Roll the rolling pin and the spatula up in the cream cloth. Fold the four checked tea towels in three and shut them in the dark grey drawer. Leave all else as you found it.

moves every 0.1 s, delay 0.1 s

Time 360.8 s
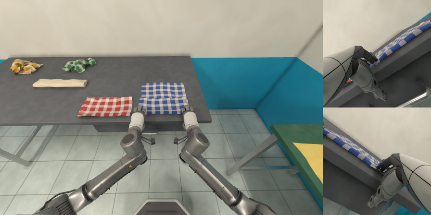C548 R533650365499582557499443582097t510496634i525608635m507609635r488607632e586643248 L473650364499582558502558418097t510503635i525391636m507389635r488392632e412640255 E500548

R500500495504500500500t500503499i500494500m500494500r500496500 L500501494504500500500t500498499i500505500m500505500r500504500
R500501494504500500500t501504500i500494500m500494500r500496500 L500501494504500500500t501496500i500507501m500506501r500504500
R501501494504500500500t501505500i500494500m500494500r500496500 L499501495504500500500i500507500m500505500r500504500
R501500495504500501500t501506500i500494500m500494500r500496500 L499501495504500500500t501495500i500506500m500505500r500504500
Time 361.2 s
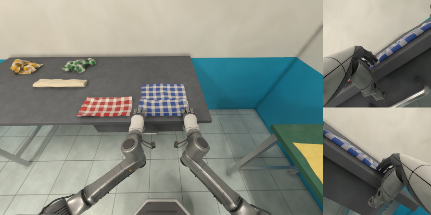C548 R533650363499578562498438578087t510500634i525602635m507603635r488602631e586643244 L473650362499578563501563422089t510500634i525396635m507394635r488397632e412641251 E500548

R500500496504500501500t501505501i500494501m500494501r500495500 L500500495503500500500t501495500i500506500m500505500r500504500
R500500496505500500500t501505501i500494501m500494501r500495500 L500500496503500500500t501495500i500508501m500505500r500504500
R500501495505500500500t501504500i500494500m500495500r500496500e500500492 L500500496504500500500t501496500m500506500r500504500
R501500495504500500500t500502500m500495500r500496500e501500494 L500500495505500500500t501495500i500507500r500505500
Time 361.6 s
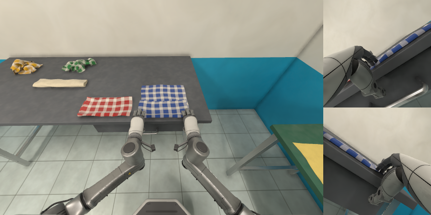C548 R533650361499574568499432574075t511507634i525598635m507599635r488596631e584644239 L473650361498574567501567426078t511494634i525401635m507399635r488403632e411641248 E500548

R501500496504500500500t500502499i500494500m500495500r500496500 L500500495504500500500t501496500m500506500r500505500
R501500496504500500500t501503499i500493500m500495500r500495500 L500500496504500500500t501496500i500506500m500505500r500505500
R500500496504500500500t501504500i500494500m500495500r500496500 L500500496504500500500t501496500i500506500m500506500r500505500
R500499496504500500500t501505500i500494500m500495500r500495500 L500500496504500500500t501496500i500506500r500505500
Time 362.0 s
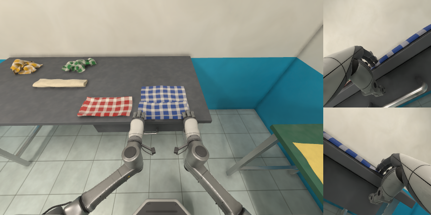C548 R533649360499569572499428569066t512510633i525592635m507594635r489591631e584644236 L473650359498569572501572431068t512489634i525406635m507404635r488409632e411642246 E500548

R500499496504500500500t501505500i500494500m500495500r500496500 L500500496504500500500t501496500i500506500m500506500r500504500
R501499496504500500500t501504500i500494500m500495500r500495500 L500499496504500500500t501496500i500506500r500505500
R501499496505500500500t501504500i499494500m500495500r500496500 L500499496504500500500t501496500m500506500r500505500
R501499497505500501500t501504500m500495500r500495500 L500499496504500500500i499506500r500505500
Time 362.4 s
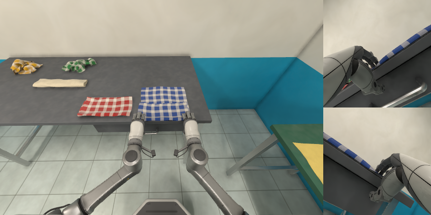C548 R533649359499565576499424565056t513516634i525587635m507589635r489586632e584644233 L473649358498564577501577436058t513484634i525411635m507410635r489414632e410642244 E500548

R500499497504500501500i500495500m500495500r500496500 L500499496504500500500t500497500m500506500r500505500
R500499496504500500500t500503500i500495500m500495500r500495500 L499499496505500500500t500497500i500505500r500505500
R500499496505500500500t500503500i500495500m500495500r500495500 L499499497505500500500t500497500i500505500m500506500r500505500
R501499497505500500500t500503501i500495500m500495500r500495500 L500499497504500500500t500497500i500505500r500505500
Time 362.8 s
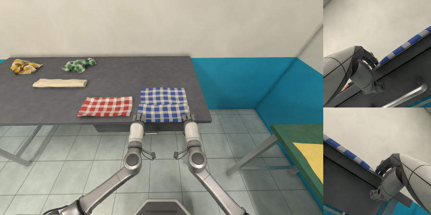C548 R533648358499559581499419559047t514520634i525583635m507584635r489581632e585644232 L473649357498559581501581441049t514480634i525416635m507415635r489419632e409641243 E500548

R501499497504500500500t500503501i500495500m500495500r500495500 L500498497504500500500t500497500i500505500m500506500r500505499
R500498497504500500500t501503500i500495500m500495500r500495500 L499498497504500500500t500497500i500505500m500505500r500505499
R500498497504500500500t501505500i500495500m500494500r500495499 L499499497504500500500t501496500i500505500m500506500r500505500
R501498497505500500500t501505500i500494500m500494500r500495499 L500499497505500500500i500505500m500506500r500505500
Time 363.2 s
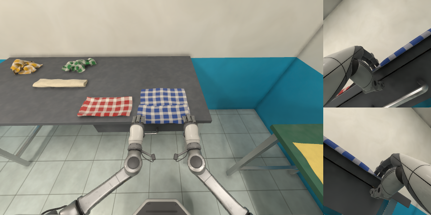C548 R533648357499554584499416554039t514524634i525578636m507579636r489576632e588643233 L473648356498554584501584446040t514477634i525421635m507420636r489424631e408641243 E500548

R501498497505500500500t501504500i500494500m500494500r500495500 L500498497505500500500t501496500i500506500m500507499r500505500
R500498498504500501500t501504500i500494500m500494500r500495500 L500498497504500500500t501494500i500505500m500506499r500506500
R500498497504500501500t501504500i500493500m500493499r500495500 L500498497504500500500t501496501i500506500m499506500r500505500
R500498497503500500500t501504500i500493499m500493499r500495500 L500498497i500506500m499506500r500505500
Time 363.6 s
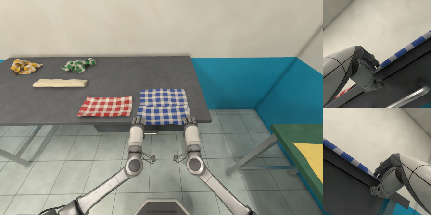C548 R533647356498548588499412548027t515529634i525572636m507573636r489571632e591642234 L473647355498548588501588452029t515471634i525426636m507426635r489429632e407640244 E500548

R501497498t501504500i499493499m500493499r500495500 L500497498t501496500i500506499m500506499r500505499
R501496498t501504500i499493499m500493499r500495500 L500496498t501495499i500507499m500507499r500505499
R500496498t501504500i500494499m500493499r500496499 L500496498t501495500i500506500m500506500r500505500
R500496498t501504500i500494500m499494500r500496499 L500495498t501496500i500505500m500505500r500504500
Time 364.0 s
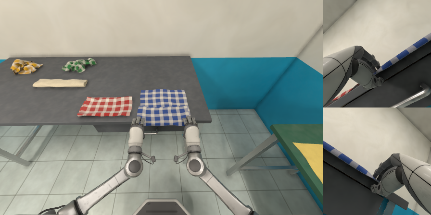C548 R533646355498547589499411546016t516534634i525566636m507567636r489565632e592642234 L473646354498547588501588453018t516466634i525433635m507432636r489435631e406640244 E500548

R501496498t501504500i500495500m499494500r500496500 L500495498i499506500m500506500r500504500
R501496498t501504500i500494500m500494499r500495500 L500496498t501496500i499506499m500506499r500506500
R500497498t501504500i500493499m500493499r500495500 Lt501496500i500506499m500506499
R500498499t501504500i500493499m500493499r500495500 L500498499t501496500i500505500m500506499r500506500
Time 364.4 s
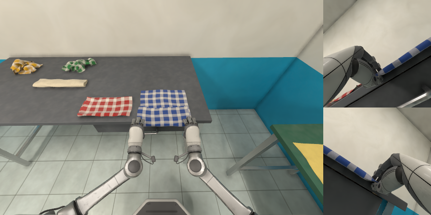C548 R533644355498547588499412547005t517539634i525560636m507561636r489560631e592642233 L473644354498547588501588453007t516462634i525440635m507438636r489441632e406640243 E500548

Rt501504500i499494499m500494499r500495500 Lt501496500i500505500m500505500r500506500
Rt501505500i499494499m500498499r500495500 Lt501495500i500506500m500506500r500505500
Rt501504499m500497499r500495500 Lt501494500i499503499m500506499
R500500500t501511497i498494498m499495498 Lt501493500m500508499
